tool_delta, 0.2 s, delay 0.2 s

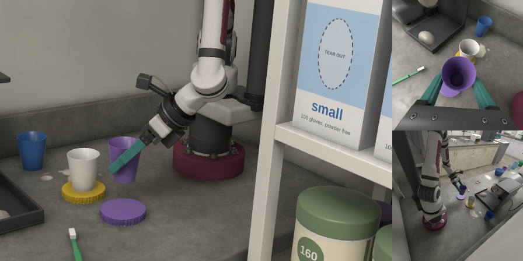R -114 446 1044, -64 74 20, 29 -1 96, 57. Camera 552, 2 34 94, 100 -6 0

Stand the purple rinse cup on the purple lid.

R462480532514499486499
